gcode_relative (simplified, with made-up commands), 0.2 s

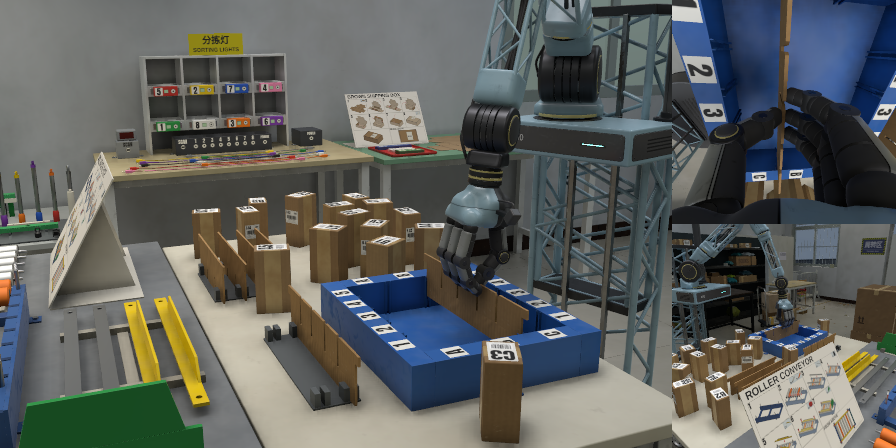R 618 202 123, 10 -3 -99, 95 -29 10, 0, tips 0 -13 175, 30 9 177, 0 9 177, -30 9 178. Camera 1575 1032 548, -59 -77 -25, -79 61 -2

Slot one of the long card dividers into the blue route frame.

G91 G1 X-0.1 Y-0.2 Z-14.6
